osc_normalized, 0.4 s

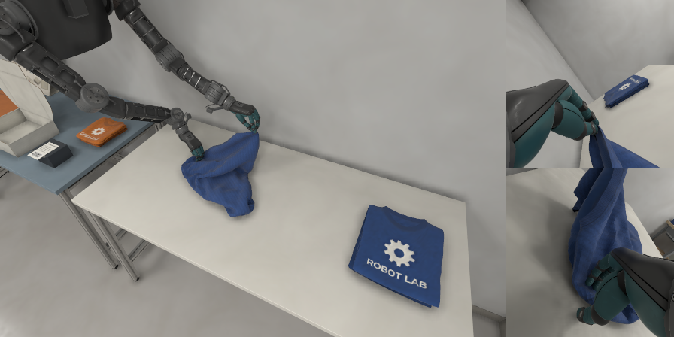R 459 99 818, 1 1 -100, 97 -25 0, 39, tips 15 19 124, 21 74 125, 4 74 125, -12 75 122. L 763 135 1049, 51 -1 -86, -86 -1 -51, 0, tips 16 -44 124, 22 -53 126, 4 -46 124, -13 -47 122. Base. Camera 1195 -740 1745, -33 65 -69, 90 44 0

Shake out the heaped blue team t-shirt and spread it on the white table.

[0.000, 0.000, 0.000, 0.000, 0.000, 0.000, 0.44, -0.001, 0.042, 0.003, -0.001, -0.053, 0.002, 0.000, -0.047, -0.004, 0.000, -0.045, 0.000, 0.000, 0.000, 0.000, 0.000, 0.000, 0.000, 1.00, 0.000, 0.000, 0.000, 0.000, 0.000, 0.000, 0.000, 0.000, 0.000, 0.000, 0.000, 0.000, 0.000, 0.000, 0.000]
